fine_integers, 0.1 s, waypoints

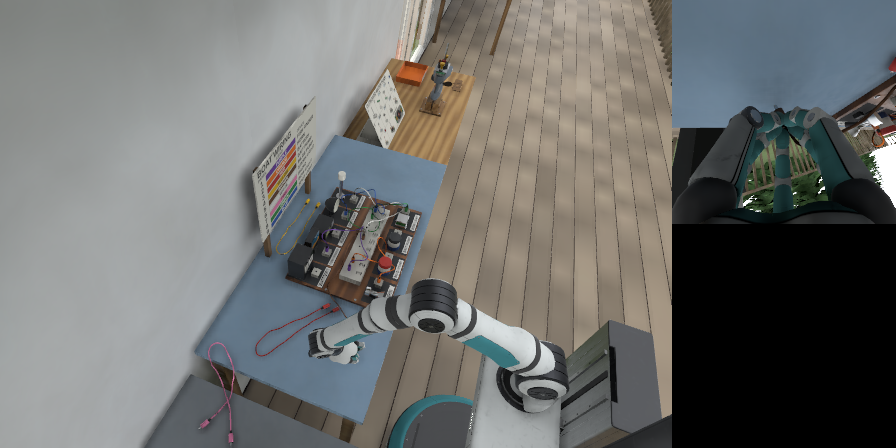R 539 -22 853, -29 -46 -84, -34 -77 54, 9, tips 0 -11 145, 10 -4 145, 9 9 146, -10 10 146, -10 -3 145. Base. Camera 417 582 2196, 22 -62 -76, -93 -38 4
53888,-2179,85316,25321,-5603,-2554,865,0,-1098,14537,1035,-368,14512,864,878,14622,-956,977,14569,-1001,-309,14497,0,0,0

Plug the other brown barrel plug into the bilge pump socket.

53721,-2049,84937,24536,-5474,-1898,0,0,-886,14361,559,-177,14260,286,402,14261,-363,580,14241,-539,-141,14246,-30,60,0
